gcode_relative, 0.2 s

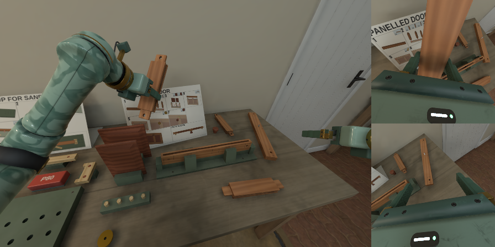R 464 -444 240, 77 -17 -62, -22 -98 -1, 110. L 593 129 322, 69 -28 -66, -38 -92 0, 60. Base. Head 0 36. Camera 177 1 500, 81 0 -59, 0 -100 0

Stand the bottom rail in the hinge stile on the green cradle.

T2 G91 G1 X0.0 Y0.4 Z0.1 A0.0 B0.0 C0.0 S48.0
M100 (base) 1.3 -43.7 3.9
